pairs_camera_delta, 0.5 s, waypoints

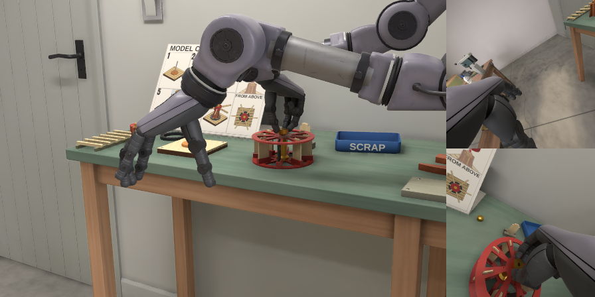R 142 -53 1312, 3 97 25, 80 -17 58, 18, tips 15 31 124, 22 64 125, 5 64 125, -11 40 62, -27 37 57. L -77 42 805, 3 97 25, 96 4 -27, 96, tips 15 12 123, 26 -105 124, 5 -106 125, -16 -106 122, -40 -102 103. Base. Camera 1190, -3 -97 -25

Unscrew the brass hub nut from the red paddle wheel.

R: position x=+1 y=+1 z=+0 rotation rx=-1.7 ry=-60.9 rz=-15.7 grip=-15 thumb thumb_x=+1 thumb_y=+8 thumb_z=-2 index index_x=+0 index_y=-3 index_z=-1 middle middle_x=+0 middle_y=-5 middle_z=-2 ring ring_x=+0 ring_y=+1 ring_z=-4 little little_x=+0 little_y=+0 little_z=-3 | L: position x=+0 y=+0 z=+0 thumb thumb_x=+0 thumb_y=+0 thumb_z=+0 | base forward=+0 left=+0 turn_left=+0.0
